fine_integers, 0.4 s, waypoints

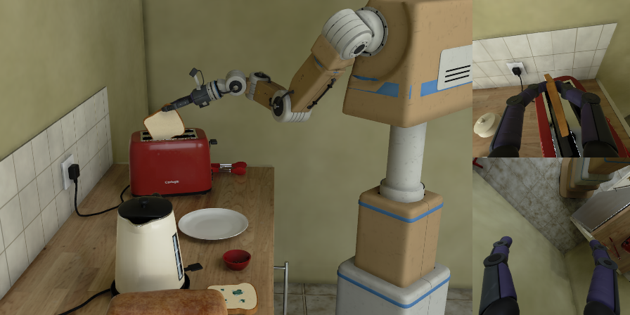R 365 -367 1399, 0 0 -100, 0 100 0, 126, tips 0 -74 146, 0 74 147. L 611 412 1198, 65 67 -35, 70 -72 -6, 4, tips 0 11 145, 0 -9 145. Camera -796 1341 1621, 71 -62 -33, -66 -75 0
36507,-36742,139904,0,-31395,-8,12610,0,-7438,14612,0,7363,14674,61118,41230,119775,-21055,-8020,-14150,404,0,1133,14486,0,-931,14518

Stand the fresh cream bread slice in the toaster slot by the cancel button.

36505,-36781,139892,2,-31403,-4,12610,0,-7436,14613,0,7360,14675,60976,40853,115339,-21063,-7999,-14204,110,0,1021,14443,0,-749,14445
